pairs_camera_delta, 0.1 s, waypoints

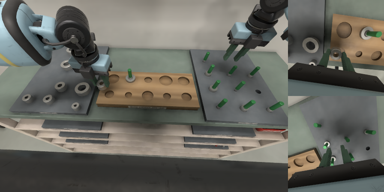R 344 -153 482, 1 48 88, 99 12 -8, 30. L -162 -50 463, 1 51 86, 99 13 -8, 36. Base. Head 3 56. Camera 437, 0 -56 -83

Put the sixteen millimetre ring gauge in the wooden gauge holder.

R: position x=+24 y=+0 z=+2 rotation rx=-0.6 ry=-1.6 rz=-2.9 grip=+1 | L: position x=+11 y=+9 z=-2 rotation rx=-0.3 ry=-1.2 rz=-2.4 grip=-9 | base forward=+0 left=+0 turn_left=+0.0 | head pan=-0.2 tilt=-0.1
